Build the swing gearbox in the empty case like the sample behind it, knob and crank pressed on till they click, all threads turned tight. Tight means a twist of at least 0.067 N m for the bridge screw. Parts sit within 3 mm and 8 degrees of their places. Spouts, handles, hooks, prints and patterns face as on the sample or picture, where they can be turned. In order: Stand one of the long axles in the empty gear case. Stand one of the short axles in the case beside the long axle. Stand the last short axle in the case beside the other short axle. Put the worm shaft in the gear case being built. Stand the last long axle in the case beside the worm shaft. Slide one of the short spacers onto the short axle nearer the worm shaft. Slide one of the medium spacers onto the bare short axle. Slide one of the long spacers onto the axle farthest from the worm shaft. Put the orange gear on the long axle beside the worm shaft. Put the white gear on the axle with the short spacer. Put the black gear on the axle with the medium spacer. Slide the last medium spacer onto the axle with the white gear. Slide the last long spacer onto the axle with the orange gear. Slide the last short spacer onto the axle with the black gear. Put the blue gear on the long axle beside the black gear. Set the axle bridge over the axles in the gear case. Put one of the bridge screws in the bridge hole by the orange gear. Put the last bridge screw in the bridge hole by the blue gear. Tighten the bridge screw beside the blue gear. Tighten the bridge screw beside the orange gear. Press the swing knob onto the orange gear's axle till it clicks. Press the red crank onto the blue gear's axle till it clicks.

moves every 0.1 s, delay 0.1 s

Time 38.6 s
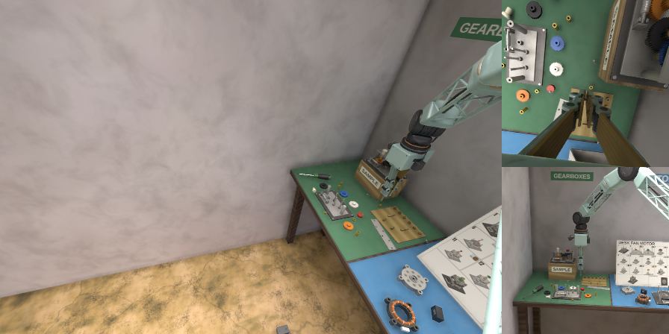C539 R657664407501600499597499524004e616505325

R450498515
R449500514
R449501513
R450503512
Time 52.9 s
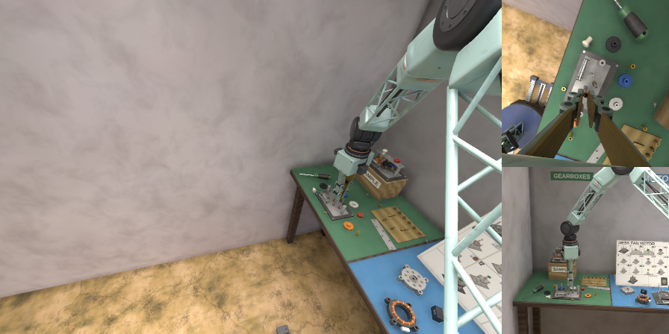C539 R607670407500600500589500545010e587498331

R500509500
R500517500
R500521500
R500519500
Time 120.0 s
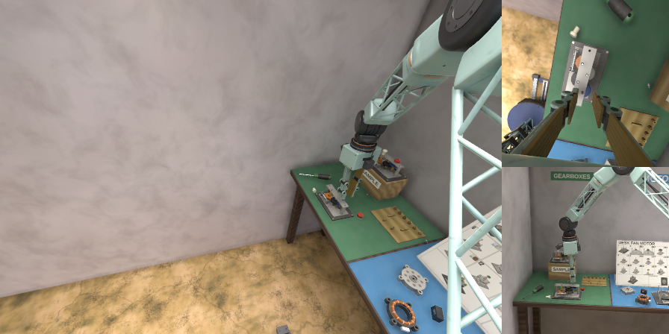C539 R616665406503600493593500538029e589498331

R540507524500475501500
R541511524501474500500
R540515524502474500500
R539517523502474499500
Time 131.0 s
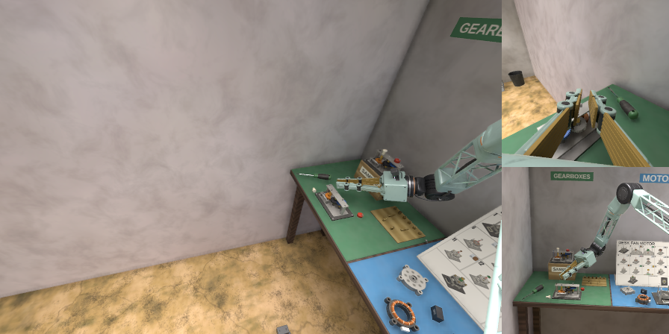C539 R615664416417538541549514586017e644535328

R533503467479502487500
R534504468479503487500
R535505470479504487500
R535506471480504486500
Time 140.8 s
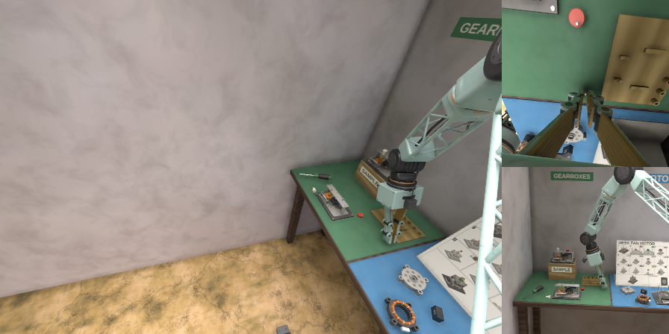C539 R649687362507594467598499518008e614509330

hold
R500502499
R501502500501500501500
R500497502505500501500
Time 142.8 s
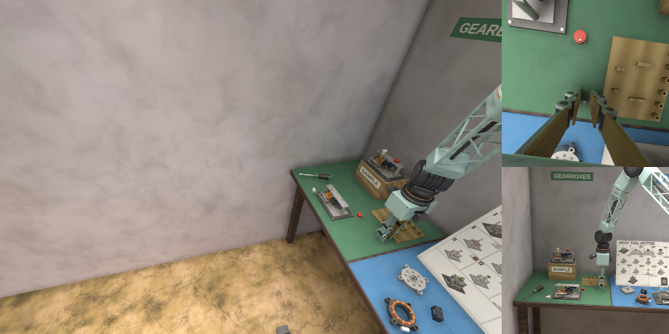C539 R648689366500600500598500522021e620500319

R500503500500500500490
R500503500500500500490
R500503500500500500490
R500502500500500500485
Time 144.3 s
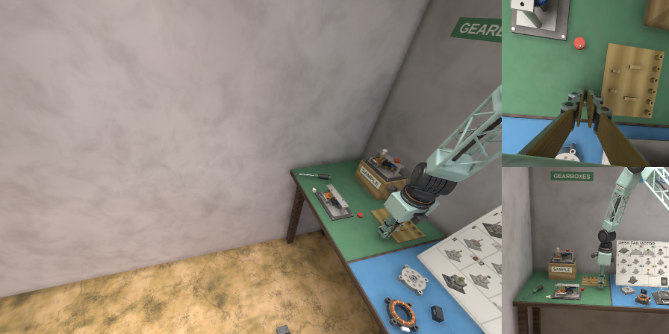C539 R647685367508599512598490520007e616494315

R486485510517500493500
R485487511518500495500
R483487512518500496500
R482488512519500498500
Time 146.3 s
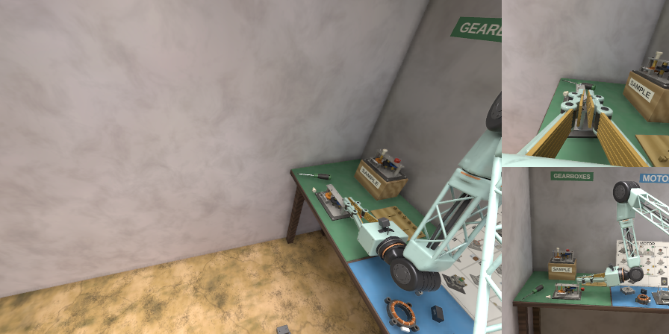C539 R612668391490521597599500511007e638536333

hold
hold
hold
R500500501
hold
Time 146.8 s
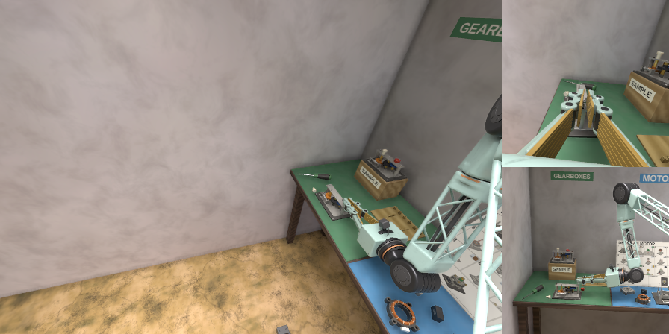C539 R612668391489521597599500511007e639537334

hold
hold
R500502500
R500503500
R500505500
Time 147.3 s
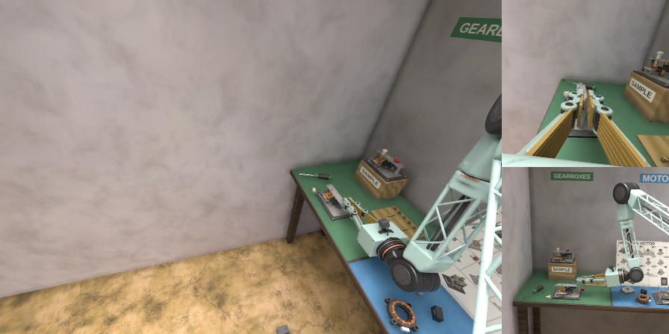C539 R612669391489521597599500511007e638537334

R499505500
R500506500
R500506500
R500504500
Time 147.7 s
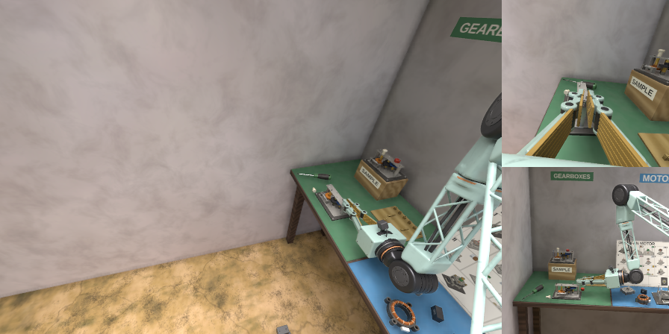C539 R612671391489521597599500511007e639539335

R500502500
R500500500
hold
hold
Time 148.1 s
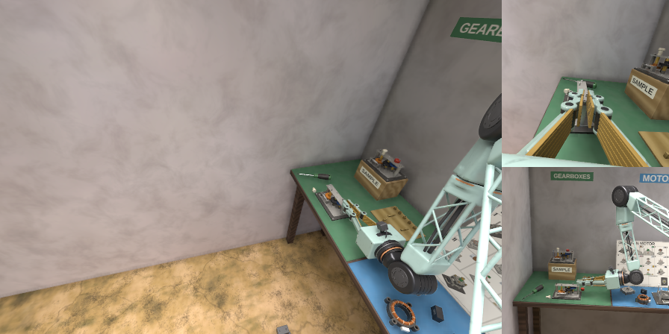C539 R612672391489520597599500511007e639541335

hold
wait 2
R500500500500500500515
hold
hold
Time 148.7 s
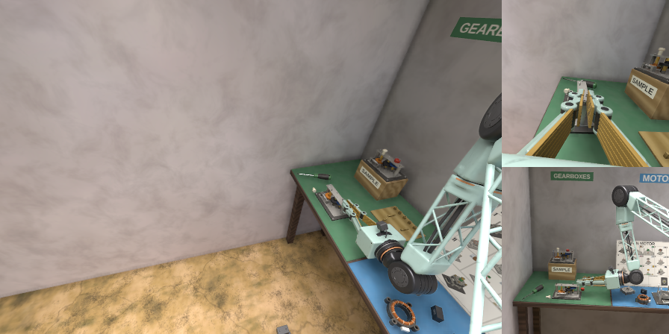C539 R612672391489521597599500511007e639540335

hold
hold
hold
R500498500
R500490500500500499500
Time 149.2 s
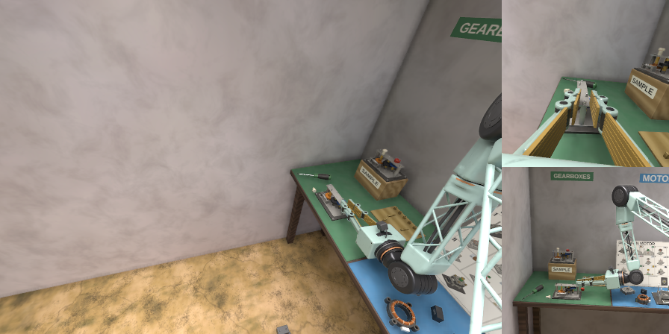C539 R612672391489521597599500511022e639540335

R500481500498500496492
R500485501493499485500
R500493501488498473500
R500498501485497469500
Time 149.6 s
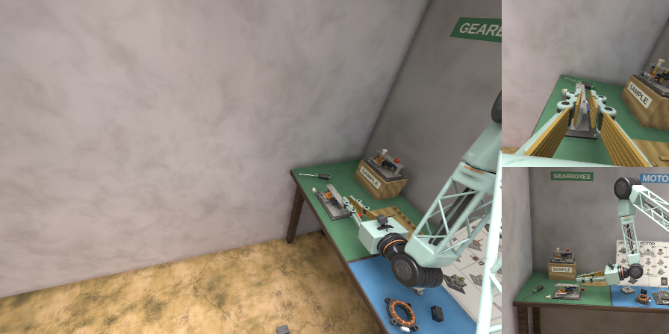C539 R612666392492528596598485513014e635530332

R500498501483495468500
R500499501481493469500
R500498500480492470500
R500498500479490472500
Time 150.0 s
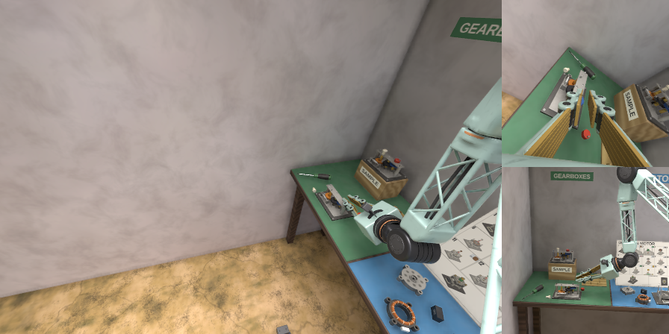C539 R613665392501551586579446530014e617508327

R499498501478488473500
R500498501477485475500
R500497501476483477500
R500497501476482480500
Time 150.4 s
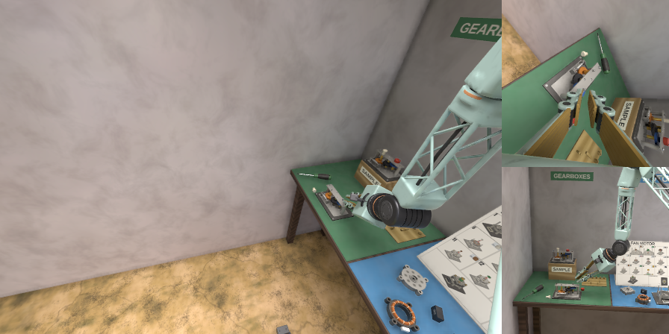C539 R613665393509572569544435562014e600489318

R499498501476481482500
R499498501476479485500
R499497501478479489500
R502498500484486493500
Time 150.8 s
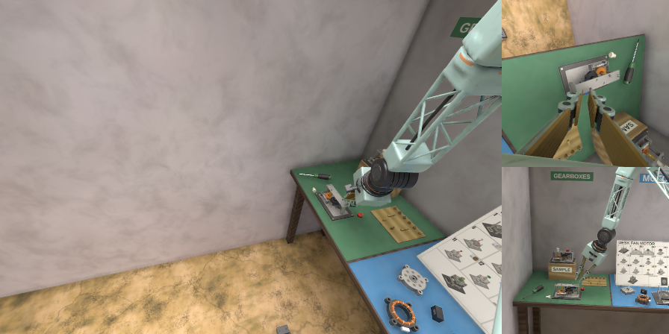C539 R612664393511589545505455589014e589481312

R503500501492494496500
R501500501497497499500
R499499501498497500500
R499499502498496500500
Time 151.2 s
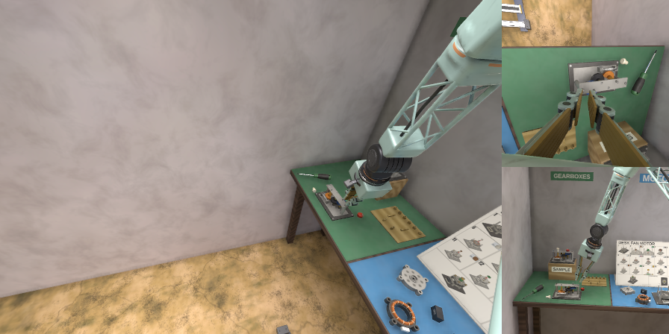C539 R612664393511593535493466594014e587480312

R499499502497496500500
R501500500497497501500
R501500500498497501500
R500500500498496500500
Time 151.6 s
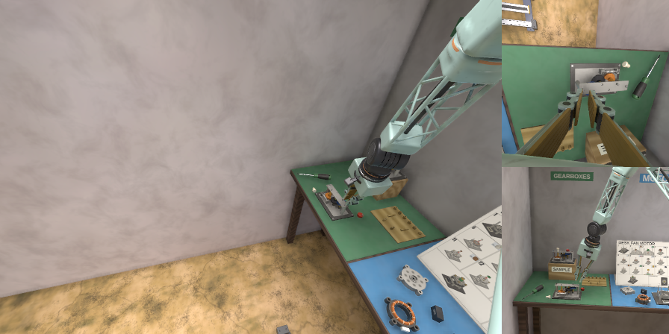C539 R612664393510595531489470595014e587480312

R499500500497496499500
R500500500497497499500
R501500500497497499500
R500500500497497499500
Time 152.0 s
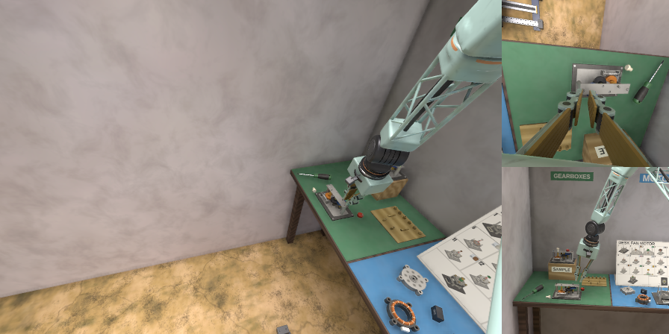C539 R612663393509596528483474595014e587481313

R500500500497497500500
R501500500496495500500
R501499500490487500500
R499498502484479501500
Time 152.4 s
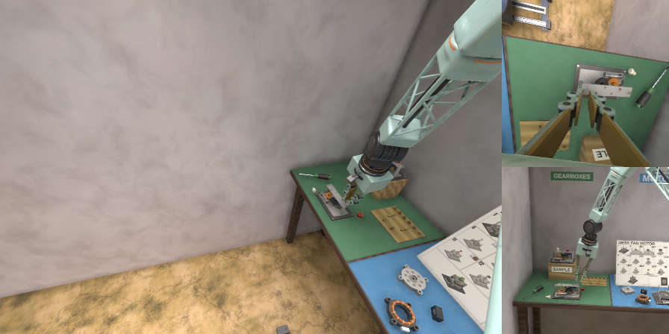C539 R612663393507597522475480595014e587481314

R499497504482478503500
R499500504485481504500
R500512504492489502500
R500523502
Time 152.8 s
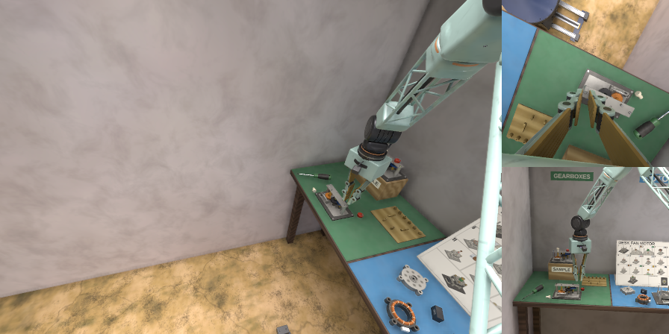C539 R612663395500600500448500585014e589488320

R499522501
R500516500
R500507500
hold
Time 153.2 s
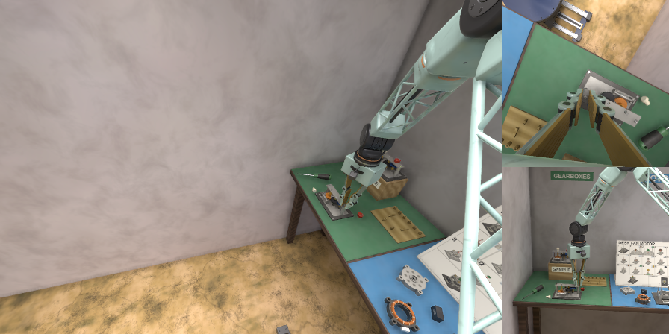C539 R612671395500600500447500585014e590494326

hold
R502501497
R504499495
R505499497
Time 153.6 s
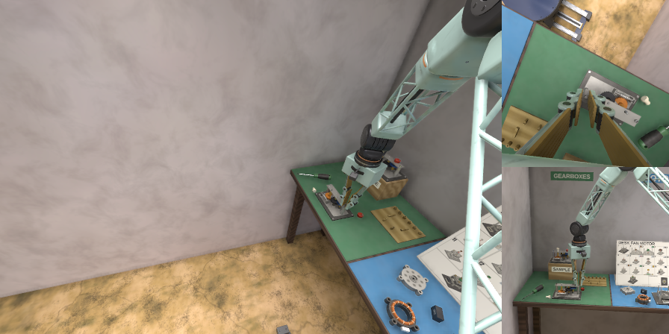C539 R613671394500600500447500585015e591493325

R506500500
R508500502
R508499504
R505499508
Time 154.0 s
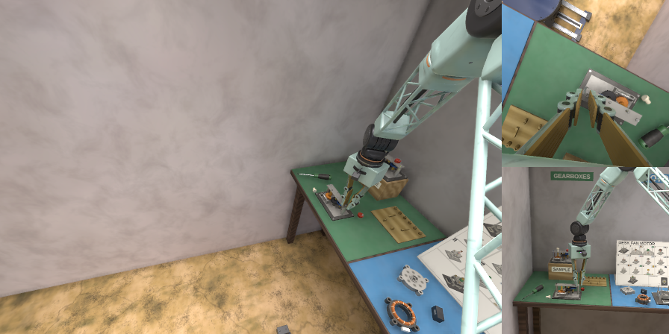C539 R614671395499600500447499585015e592494325

R499499510
R494500505
R493501499500500500500
R492501497
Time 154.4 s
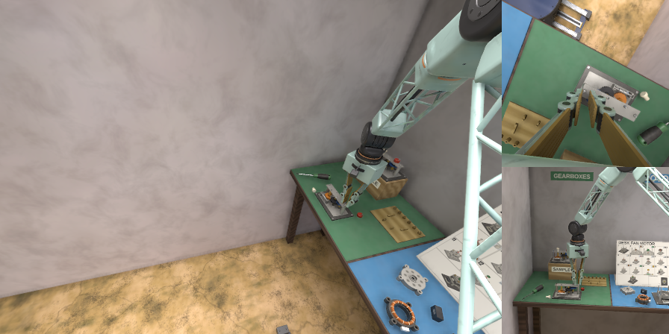C539 R614671397500600500447500585015e591495326

R492501497
R491501496
R491501496
R491501497
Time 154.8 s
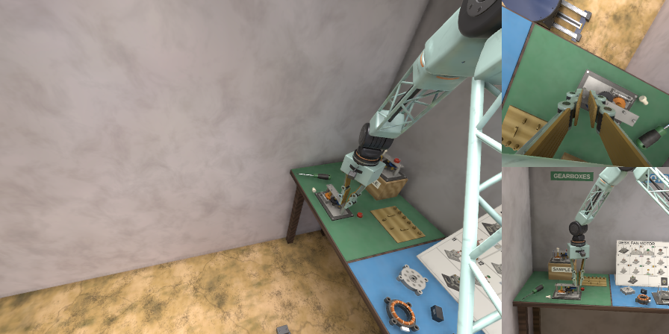C539 R611671396500600500447500585015e590494326

R493501497
R498501494
R503501491
R506500494
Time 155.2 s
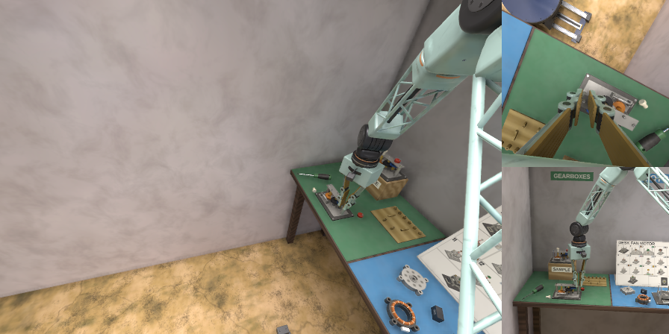C539 R610671393500600500447500585014e589492325

R507499500
R508499503
R510499504
R510500503
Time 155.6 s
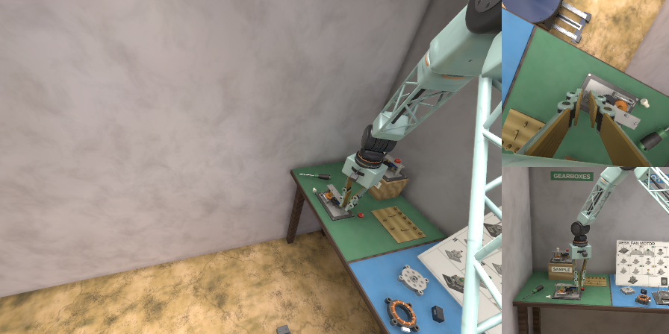C539 R612671393499600500447499585016e591493325

R509499502
R509499503
R510499505
R504500507
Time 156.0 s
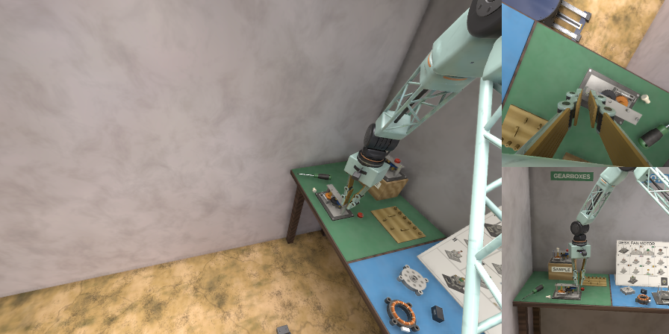C539 R614671395499600500447499585016e592494325

R498500508
R494500505
R493500500
R492500497
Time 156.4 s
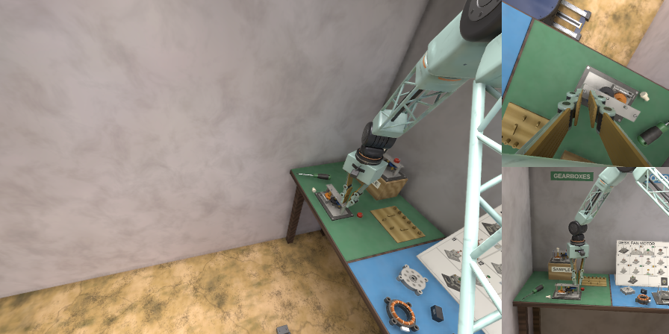C539 R614671397500600500447500585015e592495326

R491500497
R492500497
R492500497
R492500497
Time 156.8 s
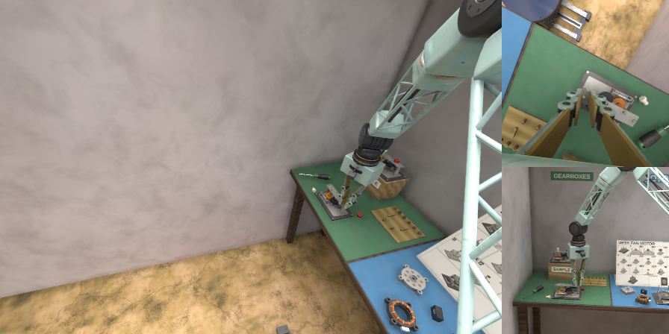C539 R611671396500600500447500585015e590494326

R493500497
R498500494
R503499491
R507499494
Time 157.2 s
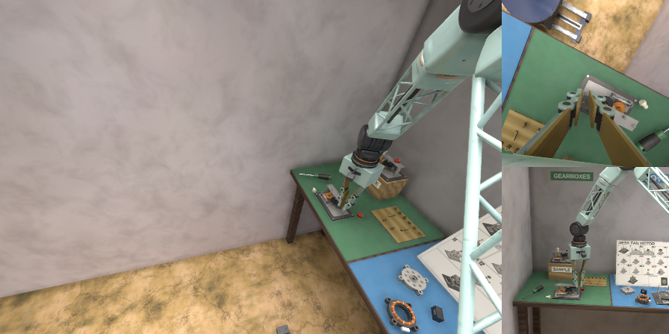C539 R609671393500600500447500585015e589493325

R507500501
R508500503
R509500503
R509500503
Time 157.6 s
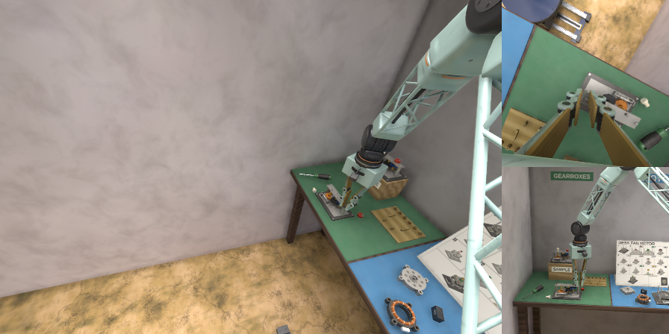C539 R612671394499600500447499585015e591493324

R508500502
R508500502
R508500503
R503500506
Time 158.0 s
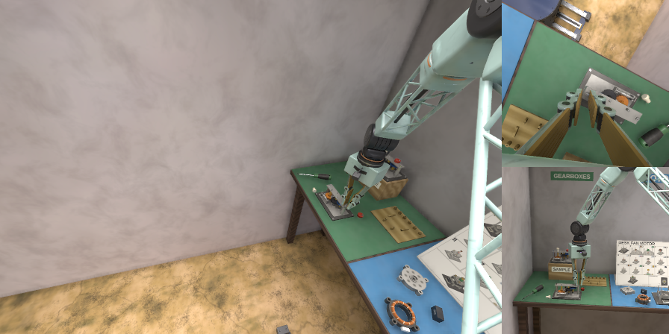C539 R614671395499600500447499585016e593494325

R498500509
R494500506
R493500500
R492500497
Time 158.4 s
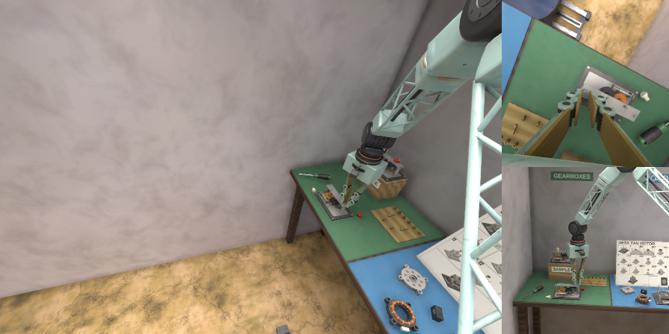C539 R614671397500600500447500585015e592495327

R491500497
R491500496
R491500496
R491500497
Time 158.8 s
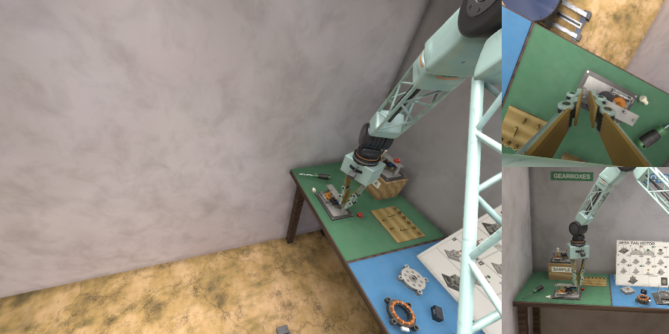C539 R611671396501600500447500585015e590494326

R492500497
R497500493
R502500491
R506500494
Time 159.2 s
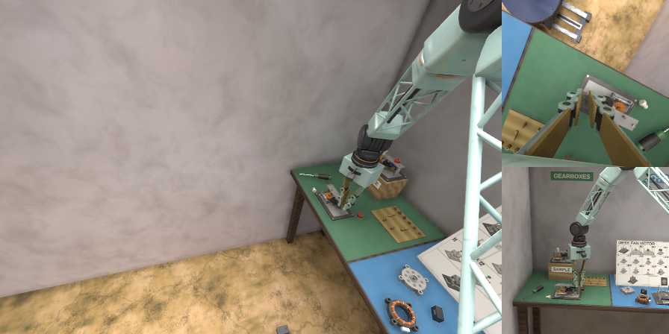C539 R609671393501600500447500585014e589492325

R507500501
R509500503
R510500503
R509500503
